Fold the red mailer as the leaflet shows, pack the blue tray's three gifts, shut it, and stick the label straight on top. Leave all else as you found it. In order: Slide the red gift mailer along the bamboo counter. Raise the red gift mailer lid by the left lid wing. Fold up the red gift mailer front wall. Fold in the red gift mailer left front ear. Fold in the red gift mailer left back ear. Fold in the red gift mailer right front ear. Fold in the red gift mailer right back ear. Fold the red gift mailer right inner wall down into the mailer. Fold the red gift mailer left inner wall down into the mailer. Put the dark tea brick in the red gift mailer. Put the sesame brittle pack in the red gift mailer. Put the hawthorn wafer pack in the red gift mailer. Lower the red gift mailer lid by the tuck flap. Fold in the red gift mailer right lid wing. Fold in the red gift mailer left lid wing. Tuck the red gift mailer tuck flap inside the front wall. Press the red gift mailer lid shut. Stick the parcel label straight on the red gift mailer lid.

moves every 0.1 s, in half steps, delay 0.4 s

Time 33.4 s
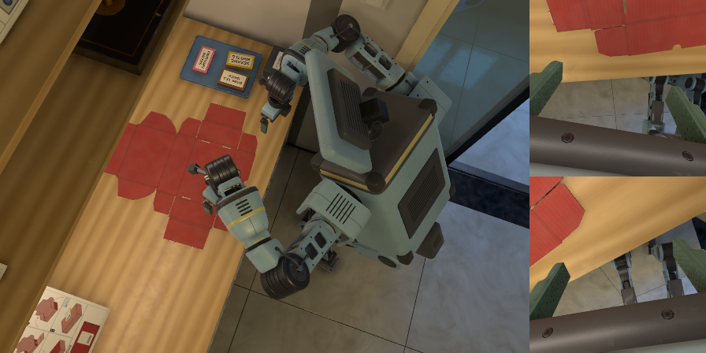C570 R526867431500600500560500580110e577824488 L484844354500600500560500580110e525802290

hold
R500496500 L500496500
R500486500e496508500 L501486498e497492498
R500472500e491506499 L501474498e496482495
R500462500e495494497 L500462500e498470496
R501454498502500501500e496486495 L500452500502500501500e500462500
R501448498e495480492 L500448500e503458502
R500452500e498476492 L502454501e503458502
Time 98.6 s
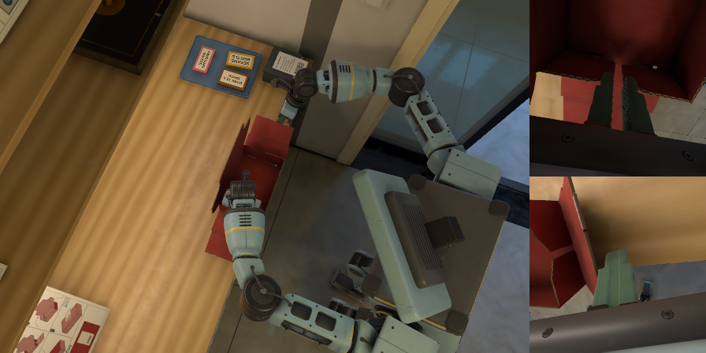C570 R529878430467591476532534588000e624820437 L499882352500600501594501466011e510810277

R475482449475494499540
R476494455481492493540
R476502455487490487533
R473516441489488484500e436502470
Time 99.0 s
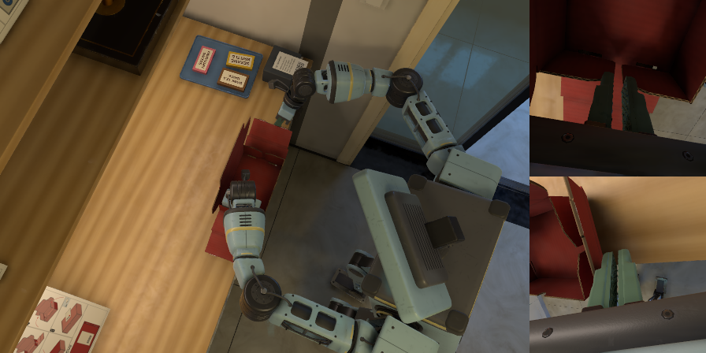C570 R526873423465588467530544585011e622820437 L499882352500600501594501466011e510810277

R471526433489488484506
R476526443495494490500
R483524459505500496496
R490524475515502498500
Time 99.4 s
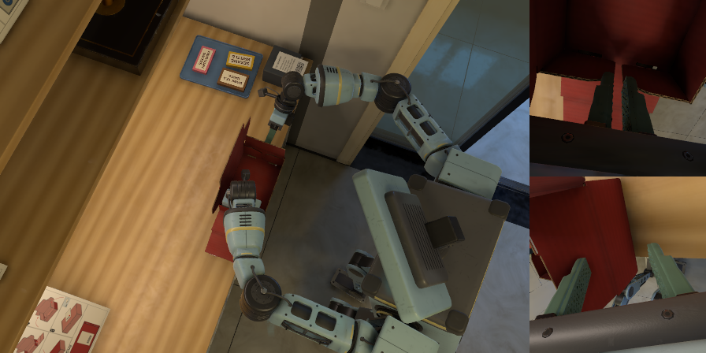C570 R521872412474584453528553580066e614822433 L499882352500600501594501466011e510810277

R491526488524504499494
R492526497533506504500
R492528505539510510491
R494526510542510516500e510476511
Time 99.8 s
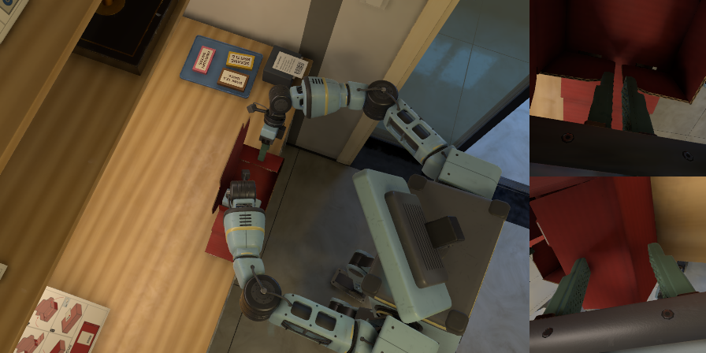C570 R517877401482586452529552581062e604823427 L499882352500600501594501466011e510810277

R493526512544510520496
R491526511544508520500 L499508497
R490524508541506521496 L499504497e501494503
R490518505536502522500 L501500498
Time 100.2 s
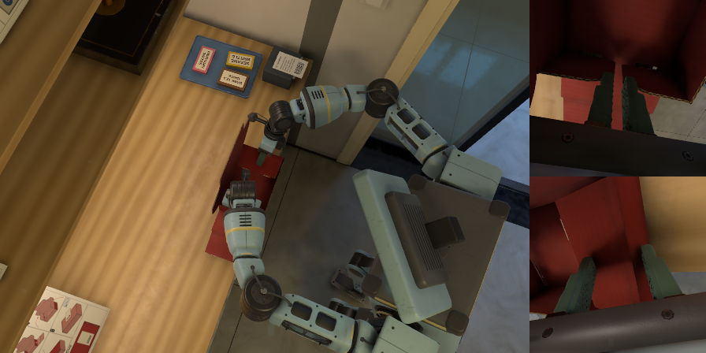C570 R515882401475594476532531590048e604821428 L499882352500600501594501466011e510810277

R491512506530502521493 L500498500
R495512508520502522500 L500498500
R495514508512500522494
R499514509506500513500
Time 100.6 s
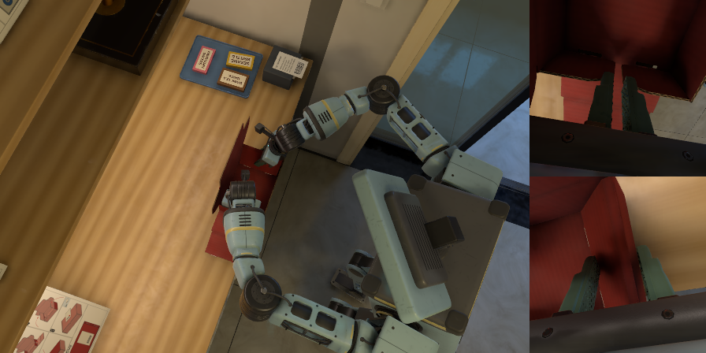C570 R513887402459591508533507594041e604817429 L498882351500600500594500466011e510809277

R501512506502500504470
R502506508
R503504511
R503504511
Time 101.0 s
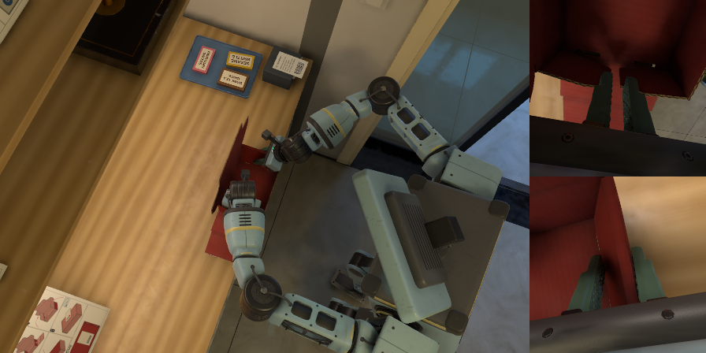C570 R512889404445581519533500594029e606820429 L499882351500600500594500466013e510809277

R503504511
hold
hold
R503504507
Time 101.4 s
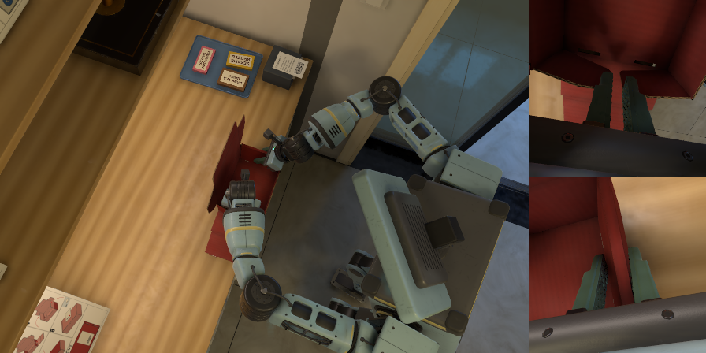C570 R512889404443580518533502594023e608821430 L498881351500600500594500466013e510809277

hold
R501504506
hold
hold
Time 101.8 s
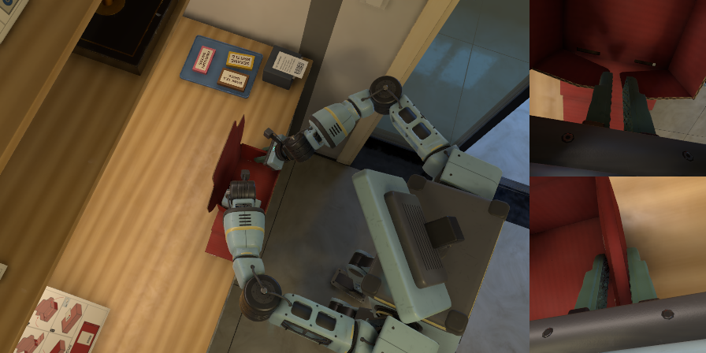C570 R512889405443580518533502594020e608821431 L499882351500600500594500466013e510809277

hold
R500502500504502498514
R498502496
R497500493
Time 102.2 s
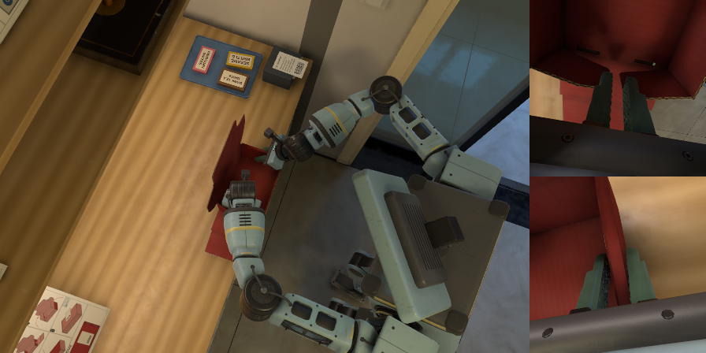C570 R513889405443580518533502594019e608821431 L499881351500600500594500466013e510809277

R496498495
R498500496
R498506499501500498495
R500508500
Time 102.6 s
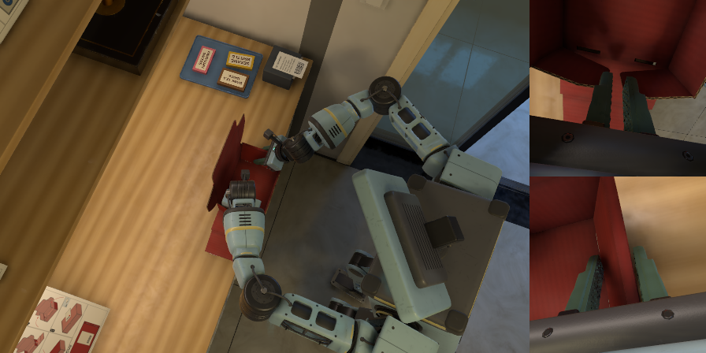C570 R512889404444581519533501594033e608821430 L499881351500600500594500466013e510809277

R501506503500500500490e500496500
R503506507500500500490
R505502508500500500490
R503502507500500500490
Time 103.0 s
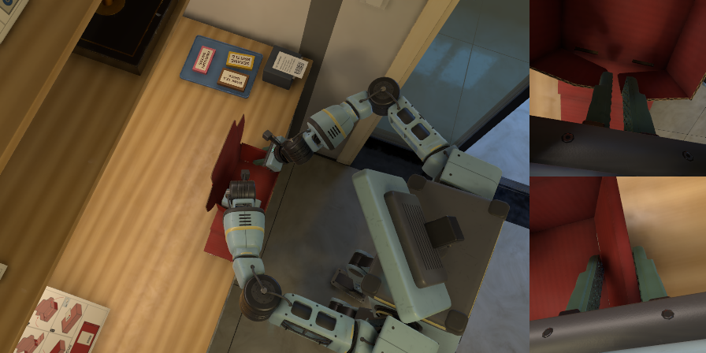C570 R512889404445581520534500594029e607821430 L499881351500600500594500466013e510809277

R501500506501500498490
R501500506501500498491
R500500504503500499492
R501500503503500499492
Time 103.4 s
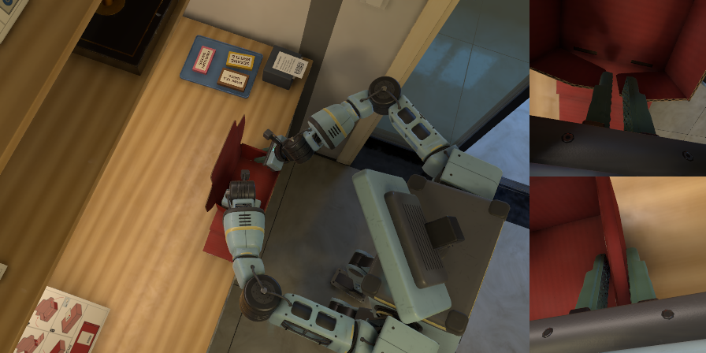C570 R513890405444581519533501594019e607820430 L498882351500600500594500466013e510809277

R500500500503500499492
R500502500503500499493
R500502500503500499494
R500500500503500499494
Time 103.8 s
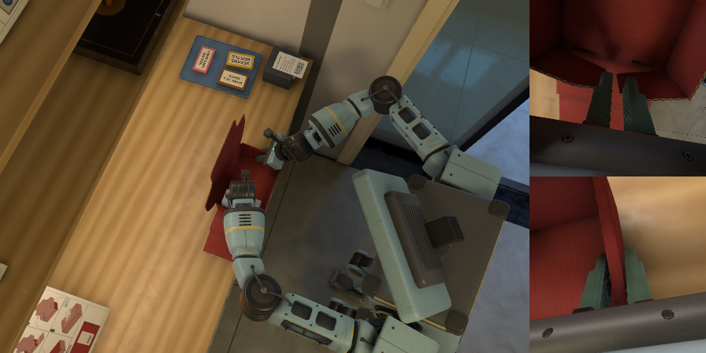C570 R513890406444581519533501594014e608820430 L499882351500600500594500466013e510809277

R500500500503500499494
R498500499503500499495
R498500499501500498495
R500500500501500498495
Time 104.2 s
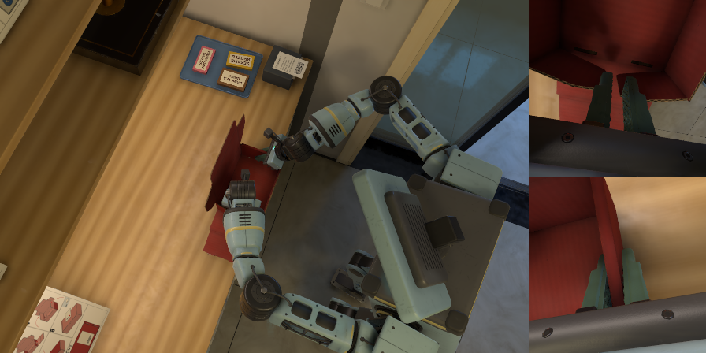C570 R513890406444581519533501594011e608820430 L499882351500600500594500466013e510809277

hold
R500500500
R500498500500500500500
hold
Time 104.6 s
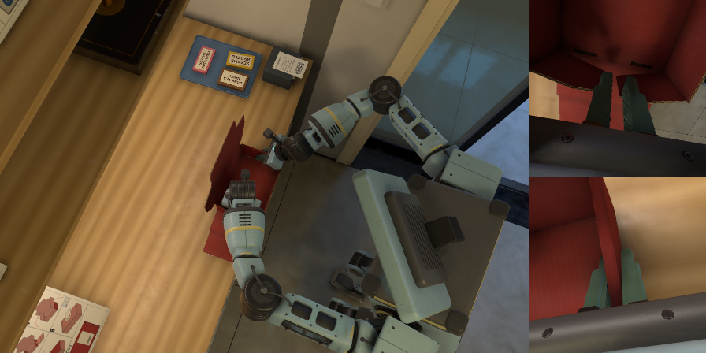C570 R513890406445581519534500594009e608820430 L499882351500600500594500466013e510809277

hold
R500500500
R500502500500500500508
R500508500
R500512500
R500518500500500500500
R500524500
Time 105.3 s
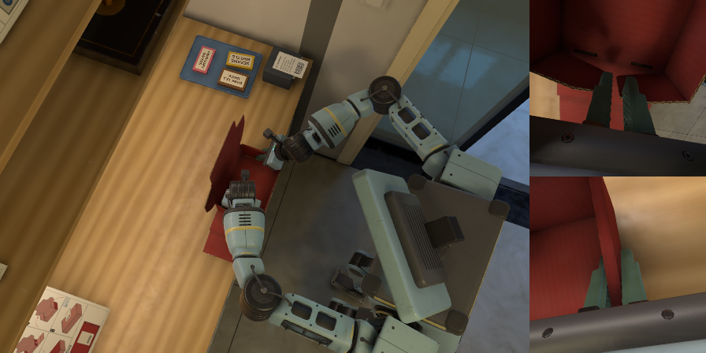C570 R513889406445581520534500594009e607820430 L498882351500600500594500466013e510809277

R502526501
R502530501
hold
hold
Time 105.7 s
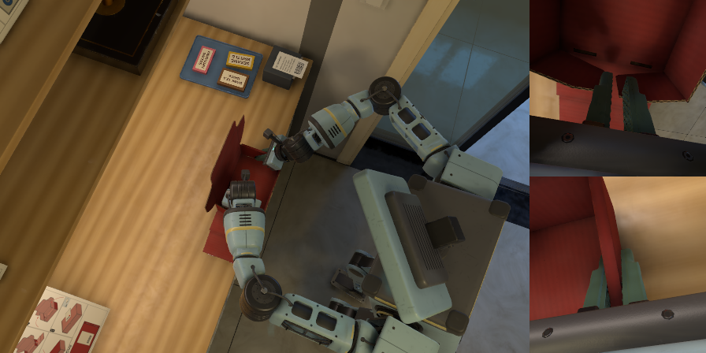C570 R513890406444581520534500594009e607821430 L499881351500600500594500466013e510809277

R500526500
L499500502
R500524500501500503490 L498492499500498500487
R500518500 L497468493502494501500
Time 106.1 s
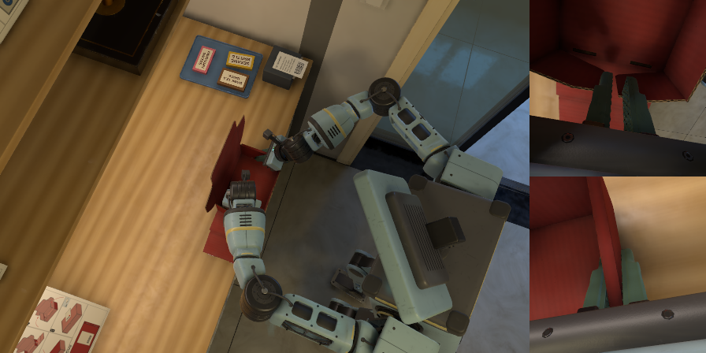C570 R513891406445581520534500594009e607822430 L499882351500600500594500466013e510809277

R500514500500500500500 L498454480508486503500
R499508497 L501472456520462505500
R499504497 L505496435529442506500
R499502497 L508508427534434507500e483492376
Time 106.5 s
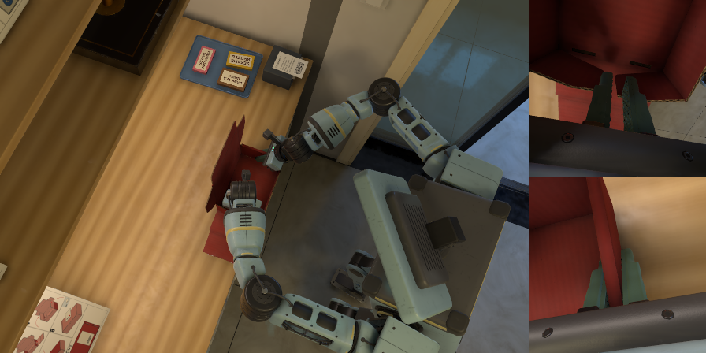C570 R513891406445581520534500594009e607822430 L499881351500600500594500466013e510808277

L513512430535432508500e491520382
Re497494498 L518518433537430509500e500568382
R501502498 L519528439539428510500e510604396
R503502499 L519534443539426510500e520604418
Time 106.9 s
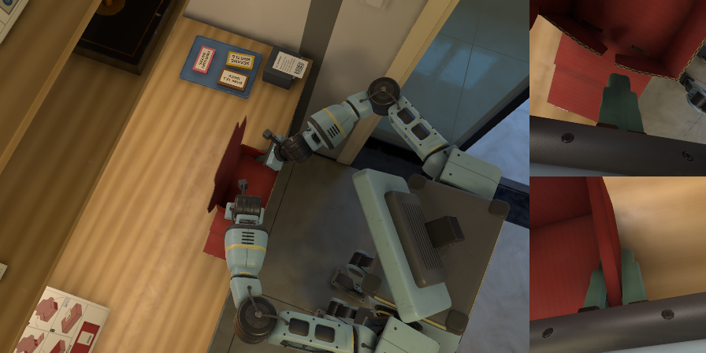C570 R513891405445581520534500594009e607822430 L499875342494599513600507493000e506804259

R504502498500498500500 L521542447539424510500
R506502499 L523544451539424510500
R506502499 L527554453537430509500
L525564459531442507500
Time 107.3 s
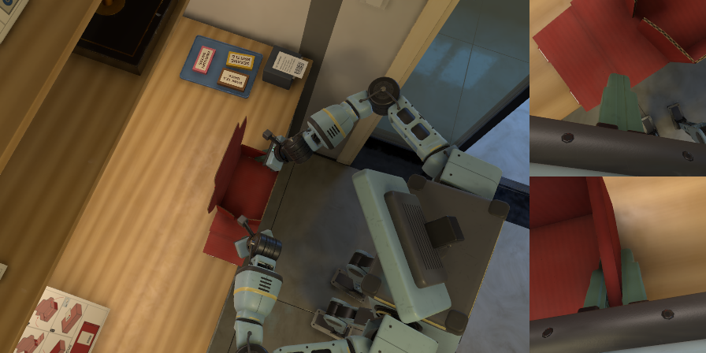C570 R513891405445581519534500594009e607821430 L503879327474591532588508547000e506817234

R500502500 L518556471522460507500
L507528488
L501508498502496501500
hold
